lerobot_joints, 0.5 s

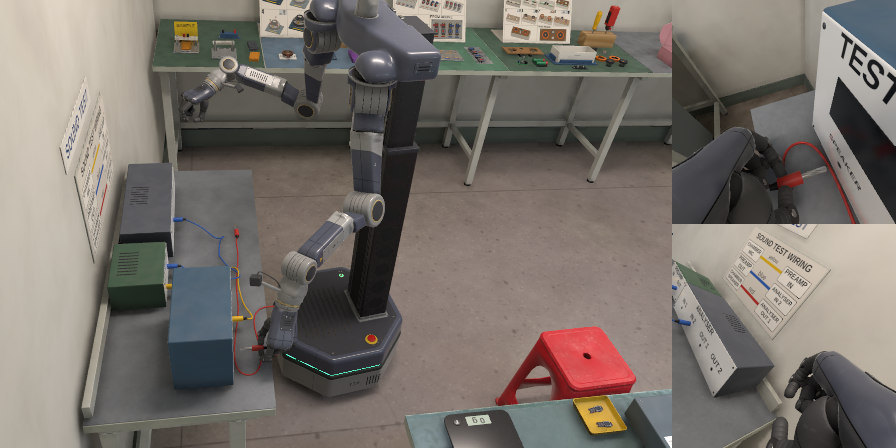R joints 80 21 -53 92 70 -68 -60, 501 -311 173, 37 23 -90, 77 47 43, 13, tips 17 28 106, 17 67 108, 7 44 74, -10 40 66, -22 39 60. L joints 71 29 -37 62 13 -53 57, 455 583 25, 39 -25 -88, -10 -97 23, 1, tips 18 -35 106, 19 -58 108, 6 -45 63, -10 -44 55, -22 -42 50. Torso joints 683. Base. Camera 672 1513 1198, -30 -72 -62, -95 31 9
{"right_j1.pos": 80.0, "right_j2.pos": 21.2, "right_j3.pos": -52.7, "right_j4.pos": 91.5, "right_j5.pos": 70.0, "right_j6.pos": -68.5, "right_j7.pos": -60.0, "right_grip.pos": 13, "right_thumb_x.pos": 17.4, "right_thumb_y.pos": 27.7, "right_thumb_z.pos": 106.3, "right_index_x.pos": 17.3, "right_index_y.pos": 66.6, "right_index_z.pos": 108.1, "right_middle_x.pos": 6.5, "right_middle_y.pos": 43.8, "right_middle_z.pos": 73.8, "right_ring_x.pos": -9.6, "right_ring_y.pos": 40.4, "right_ring_z.pos": 65.9, "right_little_x.pos": -21.7, "right_little_y.pos": 38.7, "right_little_z.pos": 59.8, "left_j1.pos": 71.3, "left_j2.pos": 28.9, "left_j3.pos": -36.7, "left_j4.pos": 61.7, "left_j5.pos": 12.8, "left_j6.pos": -53.5, "left_j7.pos": 56.9, "left_grip.pos": 1, "left_thumb_x.pos": 17.9, "left_thumb_y.pos": -35.4, "left_thumb_z.pos": 106.1, "left_index_x.pos": 19.3, "left_index_y.pos": -58.3, "left_index_z.pos": 108.0, "left_middle_x.pos": 6.2, "left_middle_y.pos": -45.1, "left_middle_z.pos": 62.6, "left_ring_x.pos": -9.9, "left_ring_y.pos": -43.6, "left_ring_z.pos": 55.3, "left_little_x.pos": -22.3, "left_little_y.pos": -42.3, "left_little_z.pos": 50.2, "t1.pos": 682.6, "forward.pos": 0.0, "left.pos": 0.0, "turn_left.pos": 0.0}

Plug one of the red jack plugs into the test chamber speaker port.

{"right_j1.pos": 80.0, "right_j2.pos": 21.2, "right_j3.pos": -52.7, "right_j4.pos": 91.5, "right_j5.pos": 70.0, "right_j6.pos": -68.5, "right_j7.pos": -60.0, "right_grip.pos": 13, "right_thumb_x.pos": 17.5, "right_thumb_y.pos": 27.4, "right_thumb_z.pos": 106.6, "right_index_x.pos": 18.0, "right_index_y.pos": 67.1, "right_index_z.pos": 107.9, "right_middle_x.pos": 6.5, "right_middle_y.pos": 43.9, "right_middle_z.pos": 73.9, "right_ring_x.pos": -9.7, "right_ring_y.pos": 40.5, "right_ring_z.pos": 65.2, "right_little_x.pos": -21.5, "right_little_y.pos": 38.7, "right_little_z.pos": 59.7, "left_j1.pos": 68.9, "left_j2.pos": 30.5, "left_j3.pos": -37.0, "left_j4.pos": 59.9, "left_j5.pos": 11.6, "left_j6.pos": -54.1, "left_j7.pos": 58.6, "left_grip.pos": 0, "left_thumb_x.pos": 18.9, "left_thumb_y.pos": -44.0, "left_thumb_z.pos": 101.9, "left_index_x.pos": 20.5, "left_index_y.pos": -50.1, "left_index_z.pos": 103.7, "left_middle_x.pos": 6.2, "left_middle_y.pos": -45.0, "left_middle_z.pos": 62.7, "left_ring_x.pos": -10.1, "left_ring_y.pos": -42.8, "left_ring_z.pos": 55.7, "left_little_x.pos": -21.9, "left_little_y.pos": -42.3, "left_little_z.pos": 50.1, "t1.pos": 682.6, "forward.pos": 0.0, "left.pos": 0.0, "turn_left.pos": 0.0}
